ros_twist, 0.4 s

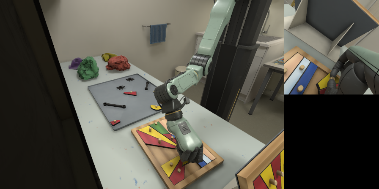R 617 332 60, 1 7 -100, 8 99 7, 0, tips 22 42 128, 25 67 131, 8 54 75, -13 51 68. Base. Camera 940 547 566, -44 -73 -53, -85 52 -2

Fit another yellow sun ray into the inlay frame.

twist: {linear: {x: 0.001, y: 0.044, z: -0.037}, angular: {x: 0.00, y: 0.00, z: 0.14}}
gripper: {position: 0.000}
thumb: {thumb_x: 0.000, thumb_y: 0.000, thumb_z: 0.000}
index: {index_x: 0.000, index_y: 0.000, index_z: 0.000}
middle: {middle_x: 0.000, middle_y: 0.000, middle_z: 0.000}
ring: {ring_x: 0.000, ring_y: 0.000, ring_z: 0.000}
cmd_vel: {linear: {x: 0.000, y: 0.000}, angular: {z: 0.000}}
